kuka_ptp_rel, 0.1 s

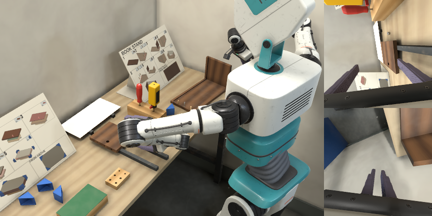R joints 103 56 -114 99 79 -101 -33, 435 -435 954, -13 -48 -87, 96 -27 0, 19. L joints 78 55 -135 129 -24 -95 37, 482 309 913, 93 25 -26, -25 -6 -97, 128. Torso joints 388. Base. Camera -538 1021 1947, 61 -53 -59, -65 -76 0

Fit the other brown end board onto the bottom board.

R: PTP_REL {A1 -0.02, A2 0.04, A3 -0.01, A4 0.06, A5 -0.03, A6 0.03, A7 0.04}
L: PTP_REL {A1 -2.29, A2 -0.18, A3 2.16, A4 -2.33, A5 -0.58, A6 1.52, A7 -0.12}
